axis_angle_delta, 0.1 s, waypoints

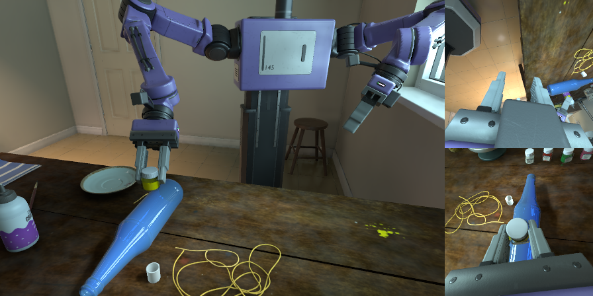R 611 -425 118, 74 -7 -67, -8 -100 0, 33. L 507 51 174, -1 -47 -88, 78 -55 29, 46. Camera 1078 -325 375, -92 9 -39, 10 100 0

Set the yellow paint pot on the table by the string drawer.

right position: -1.5 9.9 -1.7; rotation: 0.07 -0.01 1.00 7.8; gripper: 0.0
left position: 1.1 -0.5 -2.0; rotation: 0.58 -0.35 -0.73 7.4
